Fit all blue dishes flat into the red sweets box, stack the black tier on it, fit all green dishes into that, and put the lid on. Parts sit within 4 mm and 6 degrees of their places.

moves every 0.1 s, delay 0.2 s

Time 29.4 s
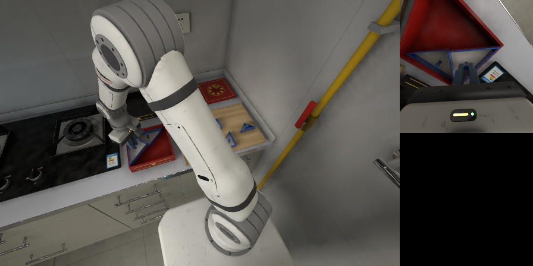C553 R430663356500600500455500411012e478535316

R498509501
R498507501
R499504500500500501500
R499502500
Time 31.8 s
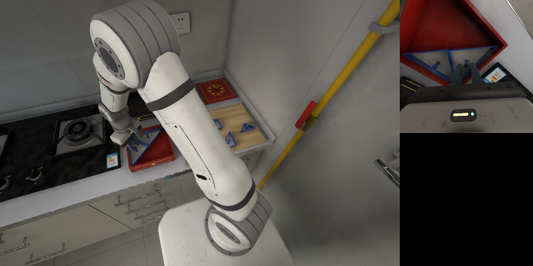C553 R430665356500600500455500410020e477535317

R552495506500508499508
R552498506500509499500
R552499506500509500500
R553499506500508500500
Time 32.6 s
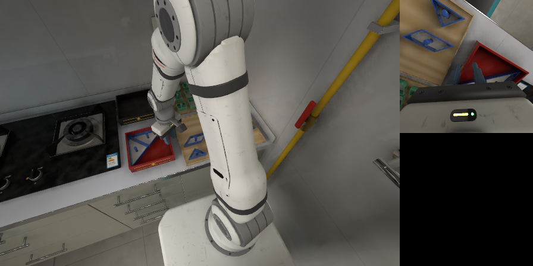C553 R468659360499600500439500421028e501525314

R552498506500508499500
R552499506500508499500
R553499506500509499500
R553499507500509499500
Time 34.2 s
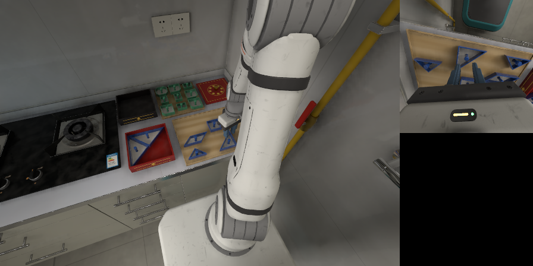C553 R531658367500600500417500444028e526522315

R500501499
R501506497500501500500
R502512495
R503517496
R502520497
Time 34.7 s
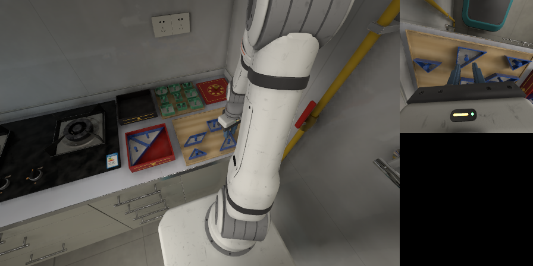C553 R531660367500600500417500444028e526523316

R501516498
R500509499
R500504500
R500501500
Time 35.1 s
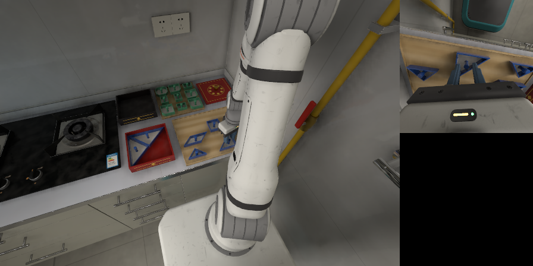C553 R532667365500600499417500445028e527525322

hold
R500499500500500500480
R500500500
hold
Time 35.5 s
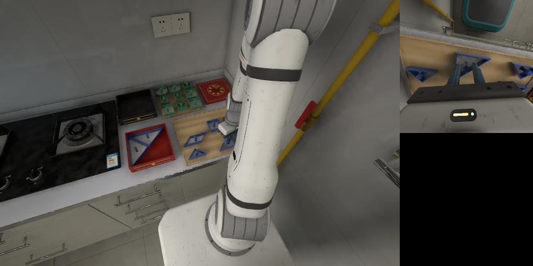C553 R532668365500600500417500445028e527526323

hold
hold
hold
R500498500
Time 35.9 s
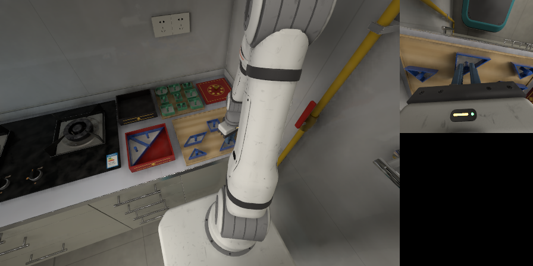C553 R532668365500600500417500445013e527526323

R500489499500500500495
R496478499
R482471496
R466470493
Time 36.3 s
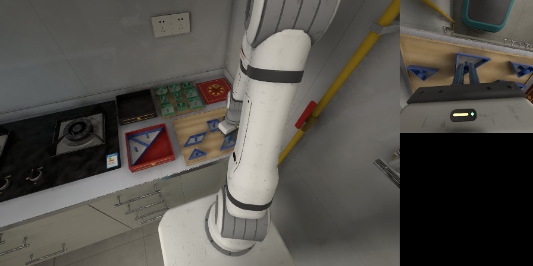C553 R531665365500600500417500445012e527525321

R453480491
R447491489
R445498489
R444500489
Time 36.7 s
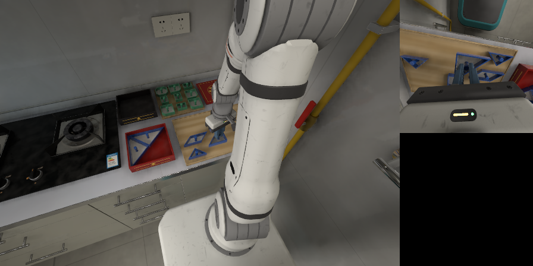C553 R516655363501600500417501445012e521520309

R444500489
R444500489
R444500488
R444500488
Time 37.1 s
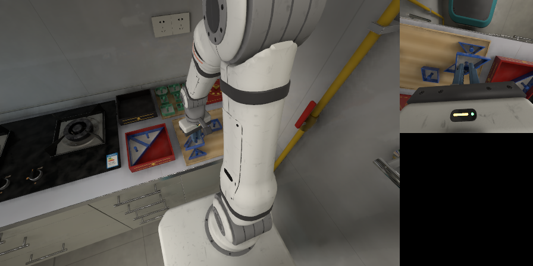C553 R492655358501600500417501445012e513520306

R446501489
R450503491
R464506493
R479507496
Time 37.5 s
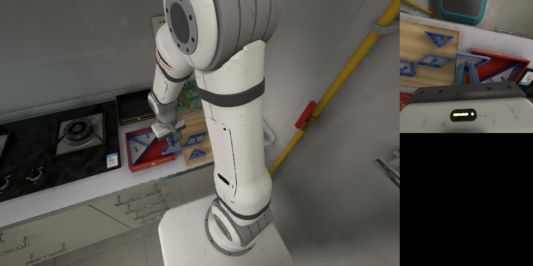C553 R469655353501600500417501445012e504522307

R491506499
R497504500500500501500
R499503500
hold
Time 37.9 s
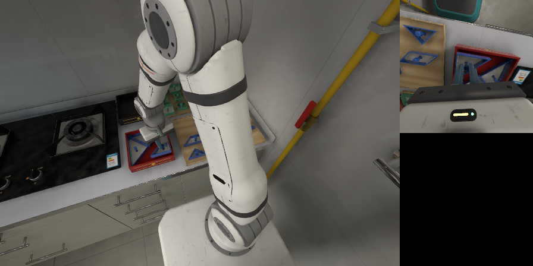C553 R461658352500600500417500445012e498524309

hold
hold
R501502500
R501504500
R500507500
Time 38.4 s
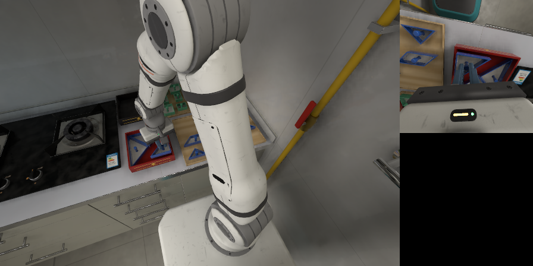C553 R461658352500600500417500445012e497524309

R500509500
R500510500
R500511500
R500511499
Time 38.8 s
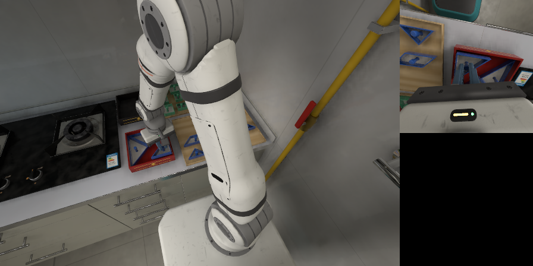C553 R461661352500600500417500445012e496525311

R500511499
R501510499
R502509499
R502507499
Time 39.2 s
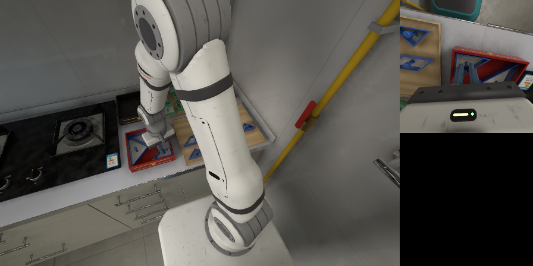C553 R461666351500600500417500445012e493527314

R501505499
R500502500
hold
hold
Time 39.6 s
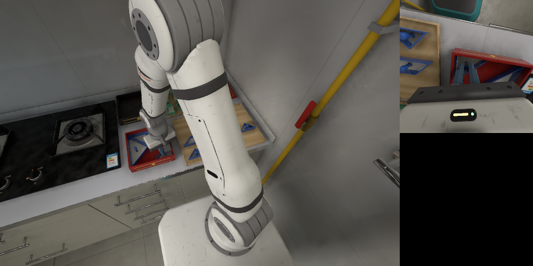C553 R462669351500600500417500445012e491529316

R500500500
hold
hold
hold
R500500500500500500510
R500500500500500500509
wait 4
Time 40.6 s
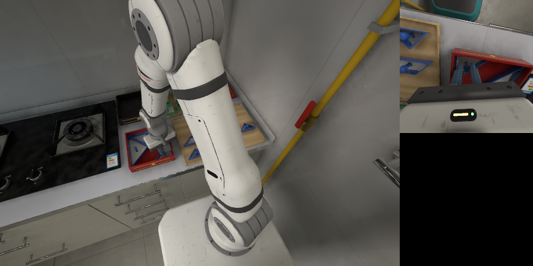C553 R462669351500600500417500445021e491529316

R500496500
R501487500
R507479504
R523477514
R537481524
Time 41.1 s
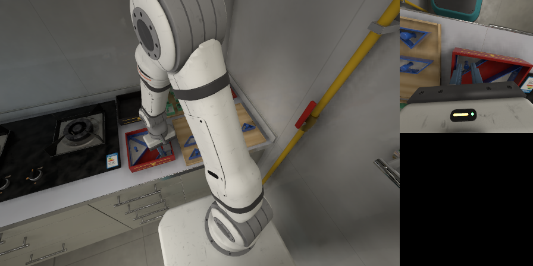C553 R462667351500600500417500445021e493527314

R545488529
R546494530500500499508
R544496529
R539497525
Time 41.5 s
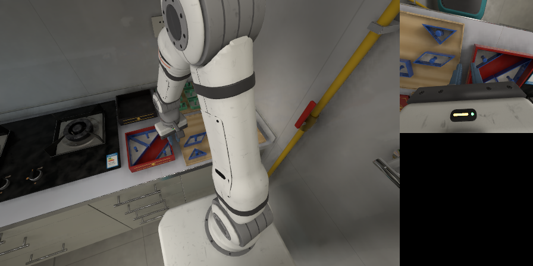C553 R475659360499600500417499445021e503524313

R528498518
R517500511
R507502505
R502503501
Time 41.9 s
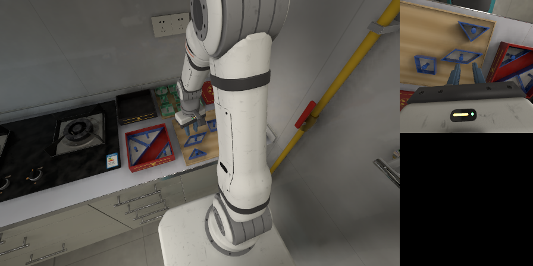C553 R491657370500600500417500445029e510524316

hold
R500501500
hold
hold
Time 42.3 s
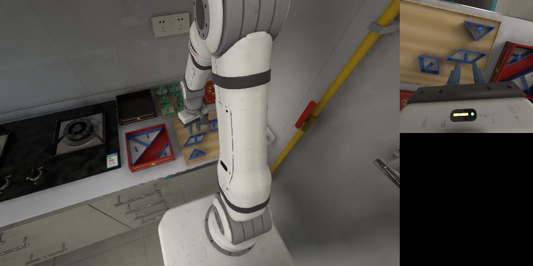C553 R493658371500600500417500445029e510524318

R501506497
R503513495
R504519495
R503521497
R501517498
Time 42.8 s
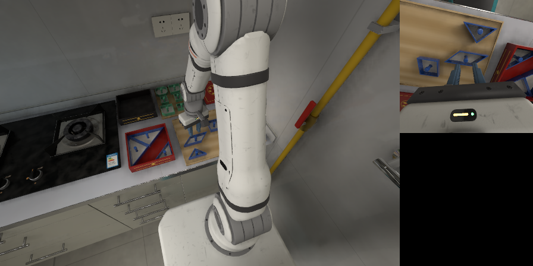C553 R493660371500600500417500445029e510525319

R500510499
R500504500
hold
hold
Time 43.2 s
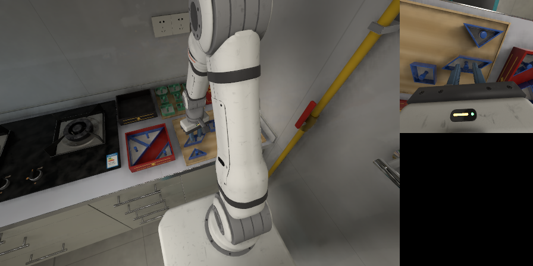C553 R494668369500600500417500445029e508528325

R500499500500500501479
hold
hold
hold
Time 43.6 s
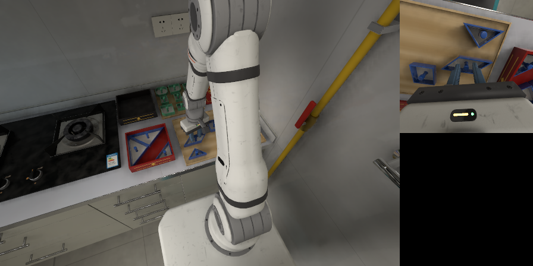C553 R494668369500600500417500445029e508528325

hold
hold
R500499500500500499495
R500490499
R498479498
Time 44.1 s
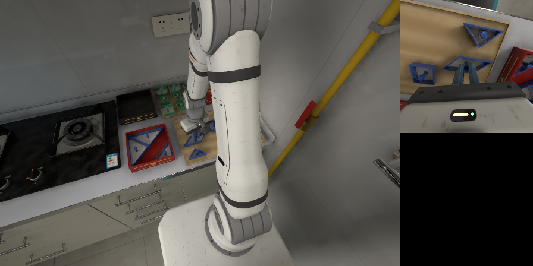C553 R494668369499600500417499445012e509528325

R486471491
R471470485
R459479479
R454490476
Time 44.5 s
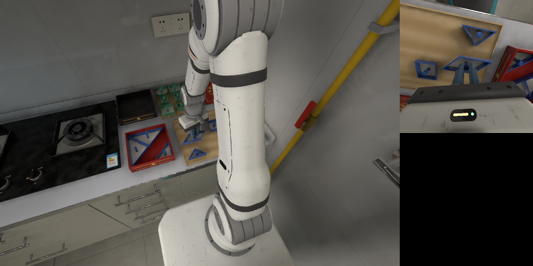C553 R492661368500600500417500445012e509525318

R451498475
R451500474
R451500474
R451500475
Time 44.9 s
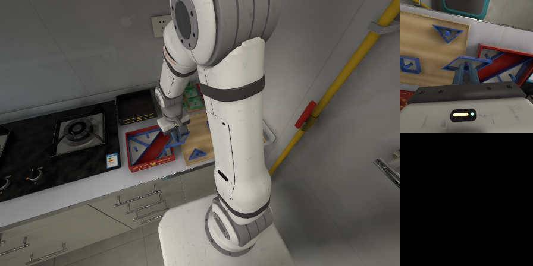C553 R476655360501600500417501445012e504523309

R453501476
R457503478
R469505484
R482507490500500501500
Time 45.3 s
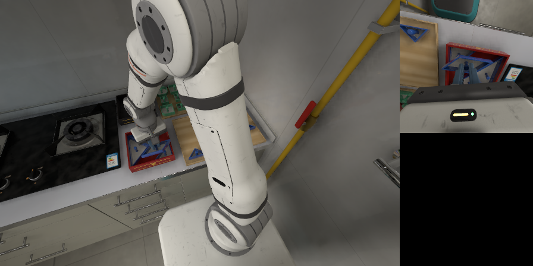C553 R453655348501600500417501445012e495524306

R492506496
R498504499
R500502500
R500502500
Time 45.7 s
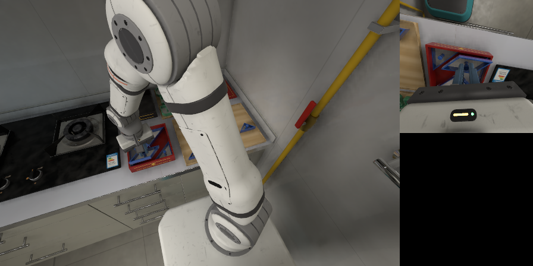C553 R444657343500600500417500445012e489526306

hold
R500500500
hold
hold
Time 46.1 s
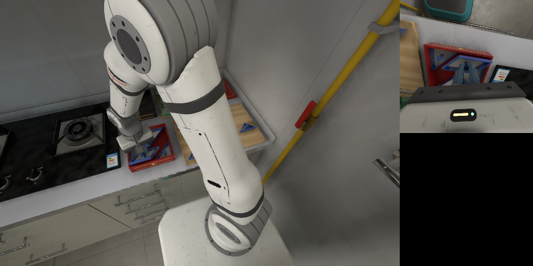C553 R443658343500600500417500445012e489526306

R500501500
R500503501
R500506501
R500509500
R500511499
